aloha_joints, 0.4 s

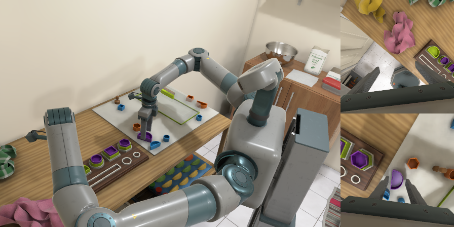R joints 93 44 -99 118 88 -83 72, 529 -201 43, 0 0 -100, 3 -100 0, 60. L joints 111 59 -94 106 104 -100 76, 553 368 226, -1 0 -100, 48 -88 0, 128. Torso joints 638. Base. Camera 86 917 1023, 23 -78 -58, -93 -36 11
[1.934, 1.029, -1.643, 1.841, 1.820, -1.751, 1.326, 1.00, 1.630, 0.769, -1.733, 2.064, 1.543, -1.440, 1.262, 0.47, 0.638, 0.000, 0.000, 0.000]

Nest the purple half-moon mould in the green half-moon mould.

[1.934, 1.029, -1.643, 1.842, 1.820, -1.751, 1.326, 1.00, 1.621, 0.769, -1.737, 2.064, 1.531, -1.434, 1.264, 0.47, 0.638, 0.000, 0.000, 0.000]
